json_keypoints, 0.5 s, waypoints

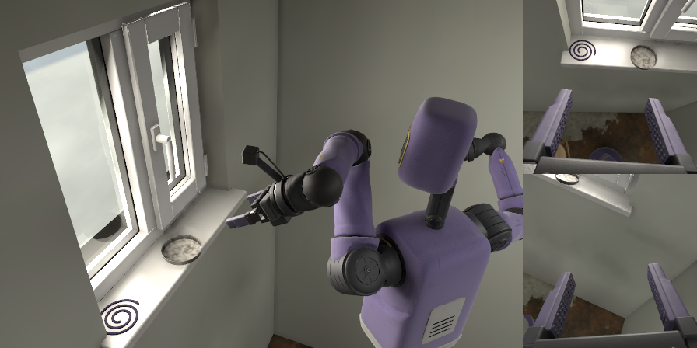R 327 -270 1625, 47 83 -30, 86 -36 36, 68. L 129 349 1758, 64 52 -56, 64 -76 2, 68. Camera -460 556 2233, 78 -32 -54, -38 -92 -1
{"right": {"points": [269.8, -369.8, 1660.1, 288.8, -254.3, 1608.6, 364.4, -286.1, 1640.6]}, "left": {"points": [51.7, 286.8, 1825.8, 156.8, 315.8, 1759.1, 100.2, 383.1, 1757.1]}}

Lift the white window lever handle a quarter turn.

{"right": {"points": [270.4, -369.8, 1660.9, 289.3, -254.4, 1609.4, 364.9, -286.0, 1641.4]}, "left": {"points": [158.6, 303.2, 1769.6, 266.6, 338.6, 1711.2, 208.4, 404.6, 1709.9]}}
